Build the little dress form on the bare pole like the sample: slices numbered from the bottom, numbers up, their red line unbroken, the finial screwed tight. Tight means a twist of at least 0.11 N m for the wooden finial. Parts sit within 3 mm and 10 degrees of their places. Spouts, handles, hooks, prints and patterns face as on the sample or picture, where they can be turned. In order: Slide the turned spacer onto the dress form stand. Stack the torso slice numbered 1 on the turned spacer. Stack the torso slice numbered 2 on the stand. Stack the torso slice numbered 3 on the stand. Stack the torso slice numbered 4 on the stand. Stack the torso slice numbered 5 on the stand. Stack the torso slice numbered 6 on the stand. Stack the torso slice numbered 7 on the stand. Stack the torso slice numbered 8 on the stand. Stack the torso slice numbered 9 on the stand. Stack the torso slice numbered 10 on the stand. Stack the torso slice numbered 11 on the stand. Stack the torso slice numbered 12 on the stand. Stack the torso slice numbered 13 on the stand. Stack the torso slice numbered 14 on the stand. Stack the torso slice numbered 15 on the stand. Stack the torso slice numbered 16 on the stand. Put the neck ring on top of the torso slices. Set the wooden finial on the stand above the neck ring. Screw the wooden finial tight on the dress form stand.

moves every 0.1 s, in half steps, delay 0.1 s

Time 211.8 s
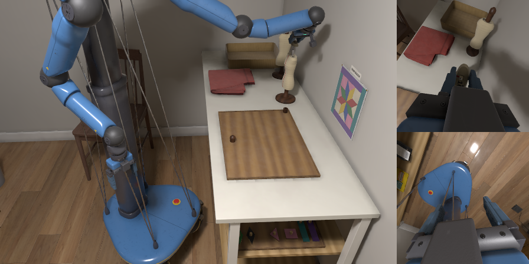C535 R416730488500600500430500429094e361624521 L615638637488571570599500517032e543604590

L498506501500496500500
L498514501500492500500
L498518501500494500500
L497520499500496500500
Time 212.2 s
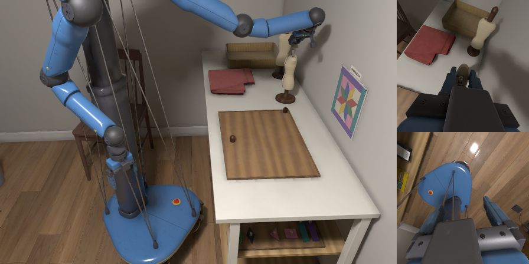C535 R416730488500600500430500429094e361624521 L615640637486571569598500520032e544603590

L499520498
L500520500
L500520500
L500522500
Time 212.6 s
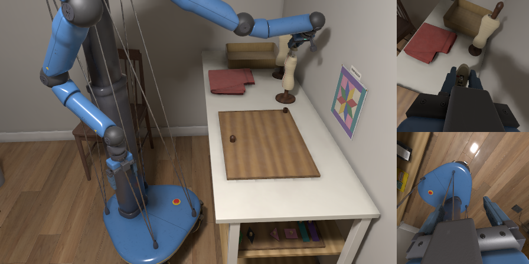C535 R416730488500600500430500429094e361624521 L615644637485571569598500522032e544602590

L500528500498500501500
L500532500
L500526500
L500520500500500500516
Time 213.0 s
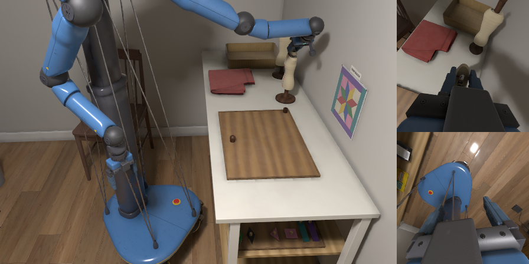C535 R416730488500600500430500429094e361624521 L615650637484571569598500522033e545601590

hold
hold
hold
L500500500
